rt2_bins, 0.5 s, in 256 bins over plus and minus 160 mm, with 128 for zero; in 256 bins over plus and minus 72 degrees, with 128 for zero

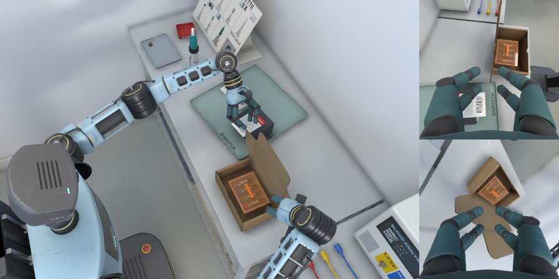R 595 -148 243, 6 52 -85, -73 60 32, 19, tips 18 -17 131, 19 18 131, -19 18 131, -19 -17 131. L 651 165 225, 9 -64 -77, -99 -13 -1, 28, tips 19 22 131, 19 -22 131, -19 -22 131, -19 22 131. Base. Camera 274 -364 1174, 21 47 -86, 91 -41 0

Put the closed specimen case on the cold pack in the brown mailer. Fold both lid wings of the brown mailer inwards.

0 160 106 117 130 98 165 213 128 128 128 128 128 128 128 128 128 128 128 128 128 128 128 128 128 128 191 128 128 128 128 128 128 128 128 128 128 128 128 128 128 128
